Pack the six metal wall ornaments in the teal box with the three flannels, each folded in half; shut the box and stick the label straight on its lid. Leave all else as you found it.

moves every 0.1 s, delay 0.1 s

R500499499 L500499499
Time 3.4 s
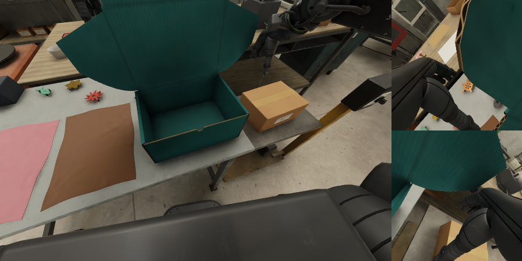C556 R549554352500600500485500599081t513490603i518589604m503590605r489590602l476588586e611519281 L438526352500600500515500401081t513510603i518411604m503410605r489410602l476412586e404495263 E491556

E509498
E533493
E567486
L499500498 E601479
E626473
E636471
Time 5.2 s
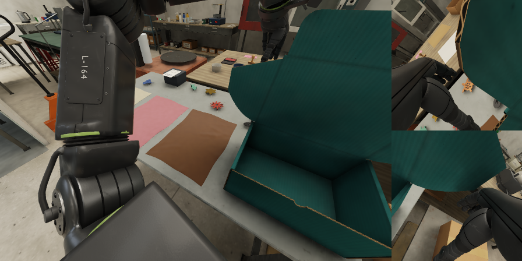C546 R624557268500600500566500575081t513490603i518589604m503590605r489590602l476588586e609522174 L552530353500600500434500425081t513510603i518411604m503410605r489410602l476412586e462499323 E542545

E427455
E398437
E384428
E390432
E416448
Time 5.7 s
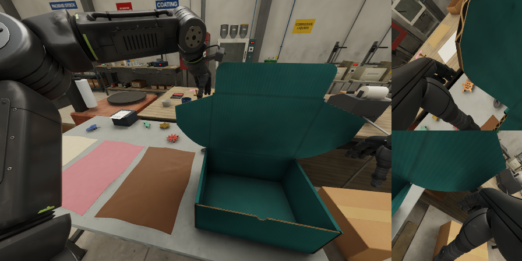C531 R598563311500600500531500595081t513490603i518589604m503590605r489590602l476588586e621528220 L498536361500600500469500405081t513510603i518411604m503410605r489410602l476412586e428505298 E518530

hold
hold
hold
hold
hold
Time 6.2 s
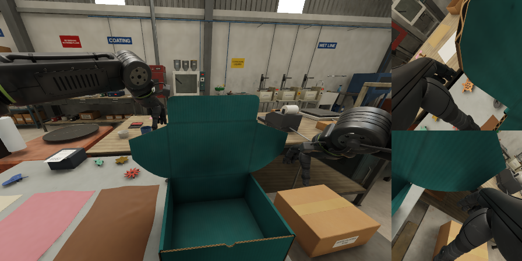C523 R576566331500600500508500600081t513490603i518589604m503590605r489590602l476588586e620531247 L467539357500600500491500400081t513510603i518411604m503410605r489410602l476412586e414508279 E505522

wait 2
R499498499 L500498499
R499494499e499494501 L500494499e501495501
R499487499e500487501 L499487499e501488501
R499479499e500479501 L499478499e501480501
R499471498e499473501 L499471499e501474501
R499465498e499470501 L499465499e502471501
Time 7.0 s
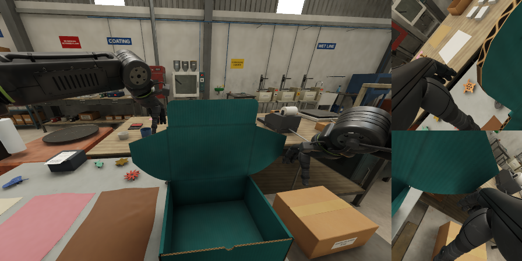C523 R576566331500600500508500600081t513490603i518589604m503590605r489590602l476588586e620531247 L467539357500600500491500400081t513510603i518411604m503410605r489410602l476412586e414508279 E505522

R500465499e499469501 L499466499e502470501
R500466499e499469501 L499467498e502470501
R500470499e499470501 L500470498e501471501
R499471499e500471501 L500471499e501472501
R499472499e500471501 L500471499e501472502
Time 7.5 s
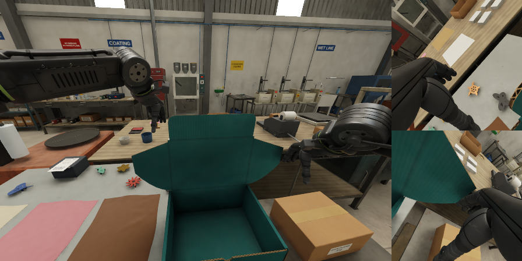C523 R576565331500600500508500600081t513490603i518589604m503590605r489590602l476588586e619532247 L467537357500600500491500400081t513510603i518411604m503410605r489410602l476412586e414509279 E505522

R499470499e500471501 L499470499e501472502
R499470499e500471501 L499470499e500472501
R499470499e500471501 L499470499e500471501
R499470499e500470501 L499471499e500471501
R500470499e500470501 L499471499e500470501
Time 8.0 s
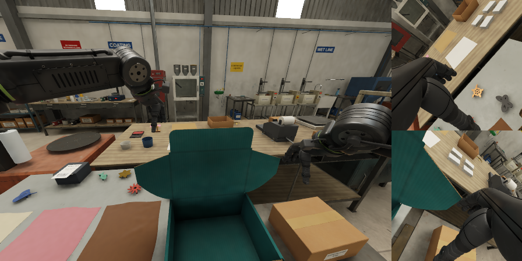C523 R576565331500600500508500600081t513490603i518589604m503590605r489590602l476588586e619531247 L467537357500600500491500400081t513510603i518411604m503410605r489410602l476412586e414508279 E505522

R500472499e500470501 L499473498e500470501
R500477498e500472501 L499477498e499472501
R499484498 L499484498e499480501
hold
R499496499
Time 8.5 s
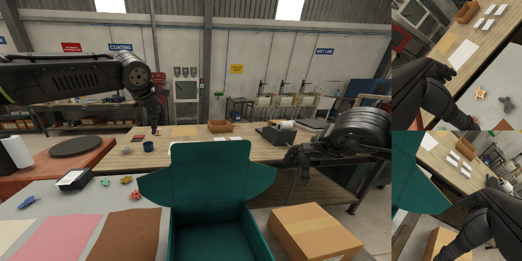C523 R576567331500600500508500600081t513490603i518589604m503590605r489590602l476588586e620532247 L467539357500600500491500400081t513510603i518411604m503410605r489410602l476412586e414509279 E505522

hold
L500498499
hold
hold
hold
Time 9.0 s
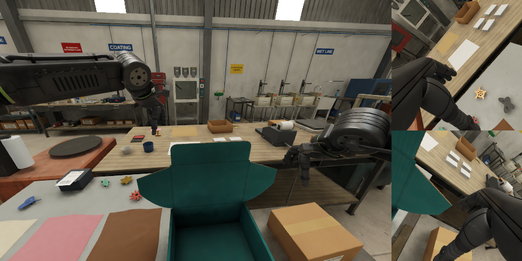C523 R576567331500600500508500600081t513490603i518589604m503590605r489590602l476588586e620531247 L467539357500600500491500400081t513510603i518411604m503410605r489410602l476412586e414508279 E505522

B498503501
B494510505
B487522511
B480534517
L491499496 B474544522
B470550526
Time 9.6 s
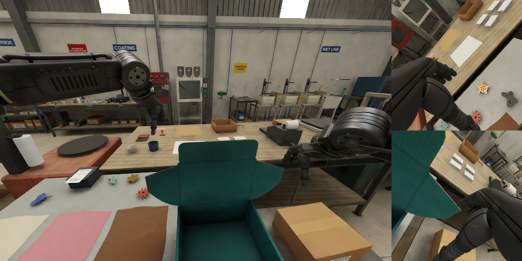C523 R575567330499600500508500600081t513490603i518589604m503590605r489590602l476588586e617531246 L466539356499600500491500400081t513510603i518411604m503410605r489410602l476412586e410508277 E505522

B467555528
B465557529
B466556529
B468551527
B473545523
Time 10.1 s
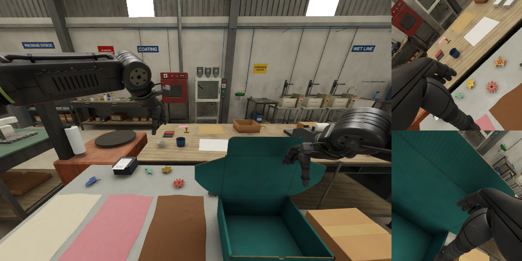C523 R576567331500600500508500600081t513490603i518589604m503590605r489590602l476588586e620532247 L468539357500600500491500400081t513510603i518411604m503410605r489410602l476412586e414508278 E505522

B478537519
B484527514
B491515508
hold
hold
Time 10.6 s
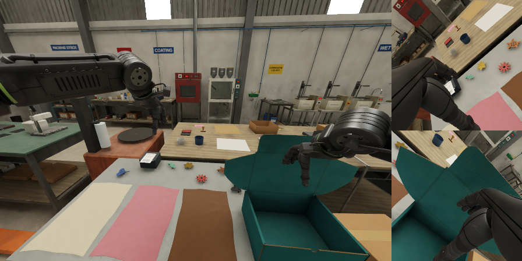C523 R577566331501600500509500600081t513490603i518589604m503590605r489590602l476588586e622532248 L468539357500600500491500400081t513510603i518411604m503410605r489410602l476412586e416508280 E505522

hold
hold
hold
hold
hold
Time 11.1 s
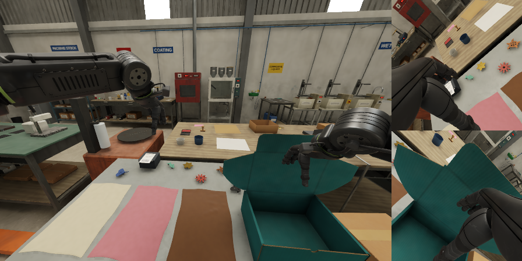C523 R576567331500600500508500600081t513490603i518589604m503590605r489590602l476588586e620531247 L467539357500600500491500400081t513510603i518411604m503410605r489410602l476412586e414508278 E505522

hold
hold
E499508
E495532
E489563
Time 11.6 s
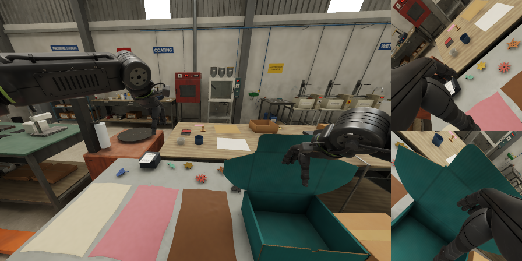C524 R576566331500600500508500600081t513490603i518589604m503590605r489590602l476588586e620531247 L467539357500600500492500400081t513510603i518411604m503410605r489410602l476412586e413508278 E505523

E484590
E482598
E485583
E491553
hold
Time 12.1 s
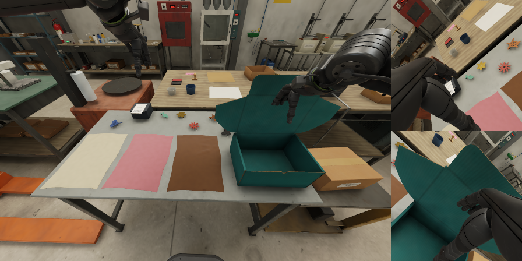C548 R568557340500600500501500600081t513490603i518589604m503590605r489590602l476588586e618522260 L457529358500600500499500400081t513510603i518411604m503410605r489410602l476412586e410498275 E501547

hold
hold
hold
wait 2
R496501499t500504501i500496501m500496500r500496500l500497502 L500503498t500497501i500504501m500504500r500504500l500503502
R493504499t500509501i500491501m500491500r500491500l500493504 L501508497t500491501i500509501m500509500r500510500l500507504
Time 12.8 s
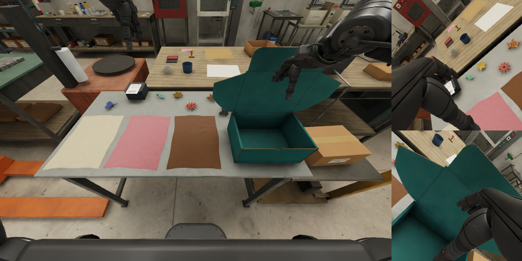C551 R567556342500600500500500600081t513490603i518589604m503590605r489590602l476588586e617520262 L456528358500600500500500400081t513510603i518411604m503411605r489410602l476412586e409497276 E500550

R486509499t500511501i500487501m500488500r500488500l500491504 L503517497t500488501i500513501m500512500r500512500l500509504
R480514499t500513500i500488500m500488500r500488500l501490504 L504525496t500488500i500512500m500512500r500512500l501510504
R473518499t500511500i500489500m500488500r500488500l501491503 L506533496t500489500i500511500m500512500r500512500l501509503
R468521500t500504500i500499500m500499500r500494500l500495501 L507540495t500497500i500501500m500501500r500506500l500505501
R465524500t501519498i500490499m500494499r500495500l500495500 L508544495t501481499i500509500m500506500r500505500l500505501e493515510
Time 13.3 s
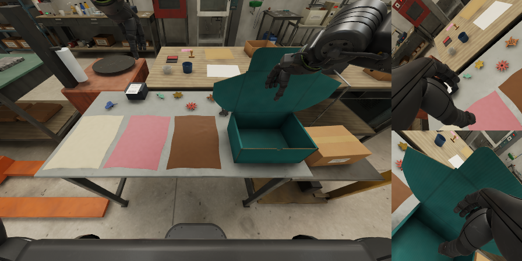C551 R559561342500600500500500600053t513507605i518571606m503572605r490571602l477573592e615519266 L458538357500600500500500400053t513494605i518429606m503428605r490429602l477427592e408499277 E500550

R464525500t500504500i500497500m500496500l500497500 L508545495t500496500i500503500l500503500
R464525500t501514498i500492499m500494499e480491524 L509545495t500486498i500507499
R464525500t499495500i500502500m500498500r500499500 L509545494t499505500i500499500e495516513
R465525500i500502500 L509546494e495520515
R465525500 L509546494
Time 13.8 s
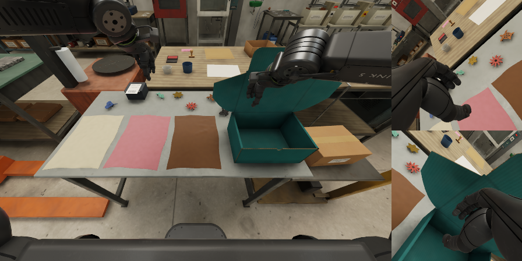C551 R547570342500600500500500600039t513516604i518566605m503568605r490569602l477571592e609516273 L461554356500600500500500400039t513485604i518433605m503432605r490431602l477430592e406503280 E500550

R464525499 L509546495t500503500
R464525500 L509545494
R464525500 L509545494
R465526500 L510546494e501522518
R468527501 L510546495e502524519
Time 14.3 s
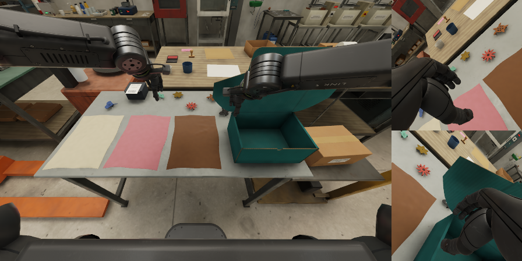C551 R532581343500600500500500600045t512511604i518568605m503568605r490569602l477571592e597515286 L465574354500600500500500400045t512490604i518432606m503432605r490431602l477430592e406511286 E500550

R471529503 L510545496
R478532506 L511545498
R484535508 L512545499
R489538509 L513545500
R492540511e484521519 L514545500e515521520
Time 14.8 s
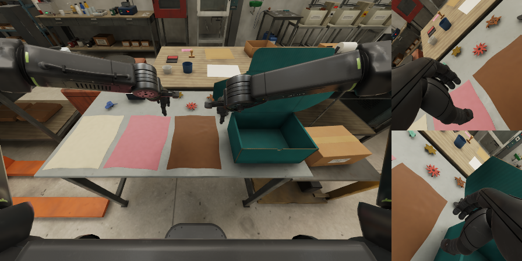C551 R523594345500600500500500600045t512511604i518568605m503568605r490569602l477570592e589520295 L470592353500600500500500400045t512490604i518432606m503432605r490431602l477430592e408520294 E500550

R494541512e484522518 L513545501e515525519
R495541513 L513545501e512533519
R495541512 L513545501
R496541512 L512543501
R496539510 L511541501
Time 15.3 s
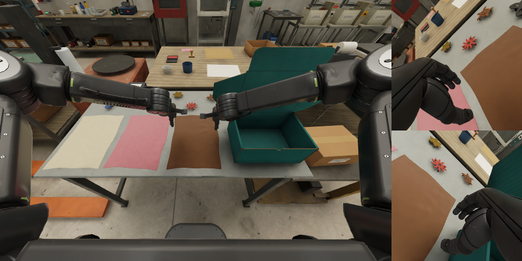C551 R521608350500600499500501600045t512511604i518568605m503568605r490569602l477570592e584527300 L474607354500600499500499400045t512490604i518432606m503432605r490431602l477430592e412529299 E500550

R497537509 L509539500
R498535507e492530510 L506536499
R499533505e498532507 L503534499
R500529504e500531505 L501530499
R500525503 L500526499
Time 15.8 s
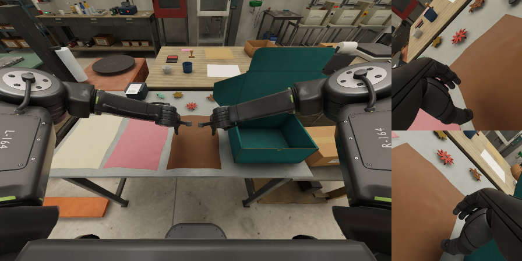C551 R520624354500600500500500600045t512511604i518568605m503568605r490569602l477570592e580540305 L477624355500600500500500400045t512490604i518432606m503432605r490431602l477430592e417541304 E500550

R501519502 L500519499
R500514501 L500513498
L500507499
hold
L500501499
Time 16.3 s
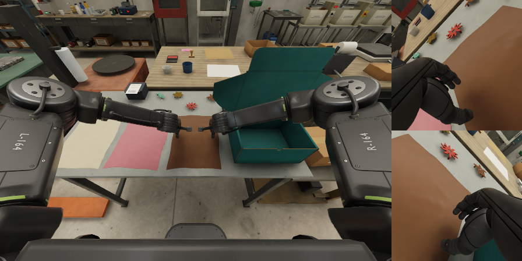C551 R520629355500600500500500600045t512511604i518568605m503568605r490569602l477570592e580545305 L477629355500600500500500400045t512490604i518432606m503432605r490431602l477430592e418545305 E500550

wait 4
R500499498 L500499498
hold
hold
hold
R500500499 L500500498
R500502499 L500502499
R500505499 L500505499
R500508498 L500508499
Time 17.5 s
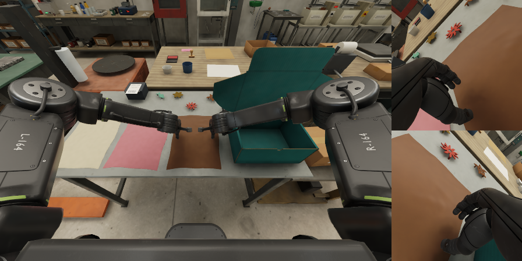C551 R520630355500600500500500600045t512511604i518568605m503568605r490569602l477570592e580545306 L477630354500600500500500400045t512490604i518432606m503432605r490431602l477430592e418546305 E500550

R500511498 L500511499e500515501
R500513498 L500513499e498517501
R500514499 L500514498
R500515499 L500515499
R501514499 L500514499
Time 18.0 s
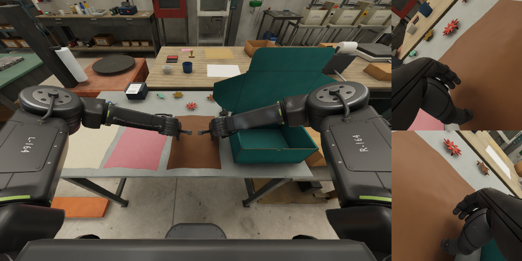C551 R520634354500600500500500600045t512511604i518568605m503568605r490569602l477570592e579548306 L477634354500600500500500400045t512490604i518432606m503432605r490431602l477430592e417550305 E500550

R501512499 L500512499
R501510499 L500509498
R500507499 L500506499
hold
L500502499
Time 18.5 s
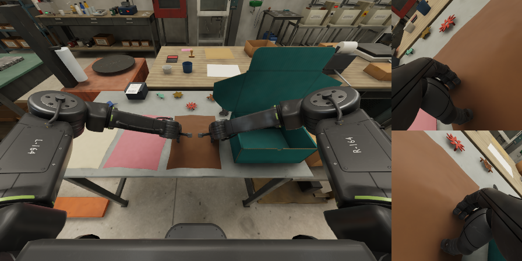C551 R520638354500600500500500600045t512511604i518568605m503568605r490569602l477570592e578551306 L477638354500600500500500400045t512490604i518432606m503432605r490431602l477430592e418553305 E500550

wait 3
R500500499 L500500499
R500501499 L500501499
R500502500 L500501500
L500502500
hold
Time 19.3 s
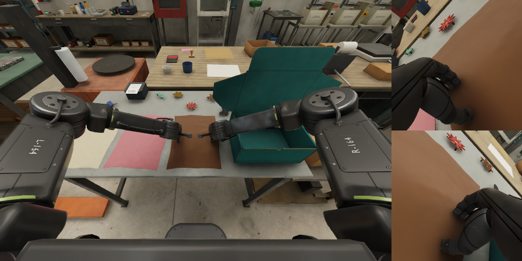C551 R520639355500600500500500600044t512511604i518568605m503568605r490569602l477570592e578552307 L477639355500600500500500400045t512490604i518432606m503432605r490431602l477430592e418554306 E500550

hold
Rm500500501
Rm500501501
Rt501499501 Li500499499m500499500
R500502499
Rt500503500i500497500m500498500r500497500l500497500 Lt501497500i500503500m500502500r500503500l500502500
Rt500505500i500495500m500495500r500495500l500495500 Lt500495500i500505500m500504500r500505500l500505500
Rr500495500 Lr500505500
Rt500505500i500495500m500495500r500495500l500495500 Lt500495500i500505500m500504500r500505500l500504500
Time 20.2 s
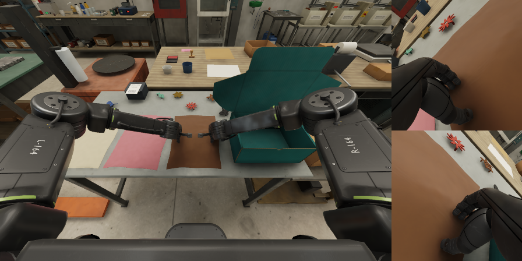C551 R520639355500600500500500600040t512512605i518565605m503565605r490565602l477567592e578552307 L477639355500600500500500400041t512488604i518435605m503435605r490434602l477433592e418554306 E500550

Ri500495500m500495500r500495500l500495500 Lt500495500i500504500m500504500r500505500l500505500
Rt501505500i500495500r500495500l500495500 Li500504500m500504500r500505500
Ri500495500m500496500r500495500l500495500 Lt500496500i500504500m500504500r500505500l500505500
Rt501505500i500495500m500496500r500495500l500495500 Lt500495500i500504500m500504500r500505500l500505500
Rt500505500i500495500m500496500r500495500l500495500 Li500504500m500504500r500505500l500505500
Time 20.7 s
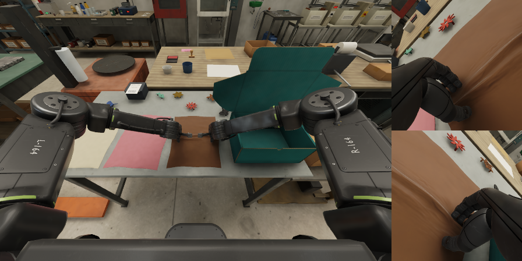C551 R520639355500600500500500600031t512516605i518559605m503559605r490559602l477560592e578552307 L477639355500600500500500400032t512485604i518440605m503440605r490441602l477439592e418554306 E500550

Rt500506500i500495500m500496500r500495500l500495500 Lt501495500i500504500m500504500r500505500l500505500
Rt500506500i500495500m500496500r500495500l500495500 Lt501495500i500504500m500504500r500505500l500505500
Rt500506500i500495500m500496500r500495500l500495500 Lt501495500i500504500m500504500r500505500l500505500
Rt500506500i500495500m500496500r500494500l500495500 Lt500494500i500504501m500504501r500505500l500505500
Rt501507499i500495500m500496500r500494500l500495500 Lt500494500i500504501m500504501r500505500l500505500
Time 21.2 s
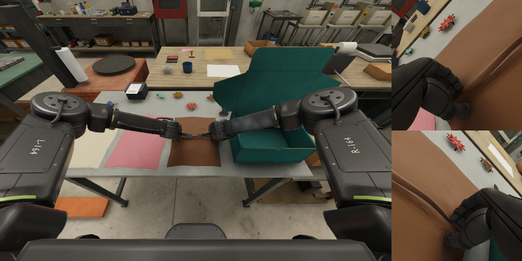C551 R520639355500600500500500600017t512522605i518551605m503552605r490550602l477552592e578552307 L477639355500600500500500400020t512480605i518447605m504447605r490450602l477448592e419554306 E500550

Rt501507499i500495500m500496500r500494500l500495500 Lt500494500i500505500m500505500r500505500l500505500
Rt501507500i500495500m500496500r500494500l500495500 Lt500494500i500507500m500506500r500506500l500506500
Ri500495500m500496500r500494500l500495500 Lt500494500i500507500m500506500r500506500l500506500
Rt500505500i500495499m500496500r500494499l500494500 Lt500494500i500507500m500505500r500506500l500506500
Rt500506500i500494499m500495500l500495500 Lt500493500i500509498m500506500r500505500l501505500
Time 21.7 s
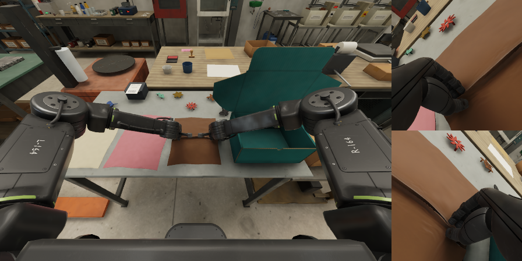C551 R520639355500600500500500600004t513529605i518545606m503546605r489542603l477545592e578552307 L477639355500600500500500400007t512473605i518453607m504454606r490457603l476455592e418554306 E500550

Rt500507499m500495500 Lt500492499m500506499
Rt500502499m500495500 Lt500496499i500504499m500507499
Rt500505498i500498499m500497499 Lt502478492i498512495m500506497
Rt502521492i499490496m500495497 Lt504463481i497521490m501509494
Rt504536482i498483492m501492495 Lt507454470i497526485m502512492
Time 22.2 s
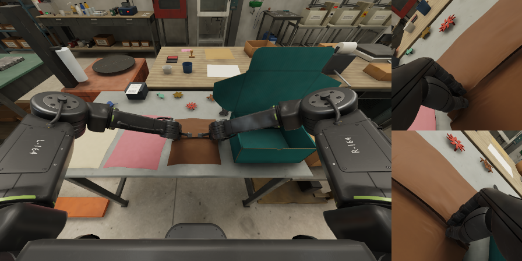C551 R520639355500600500500500600000t513530605i518542605m503542606r489538602l477540592e578552307 L477639355500600500500500400001t513472606i517458606m503459606r489462603l477460592e418554306 E500550

Rt507544471i497476487m501489493
Lm501510493
Ri497475486
Rm500488493
Lm501510494
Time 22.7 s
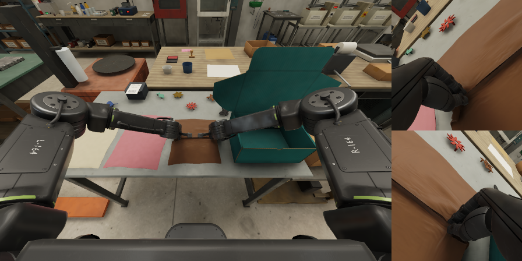C551 R520639355500600500500500600000t513535604i518544606m504543605r489538602l477540592e578552307 L477639355500600500500500400000t514469605i518458605m503461604r490462603l477460592e418554306 E500550

Rt506540473
hold
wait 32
R501501499 L500501499
R501499499 L500499499
R501496499 L499496499
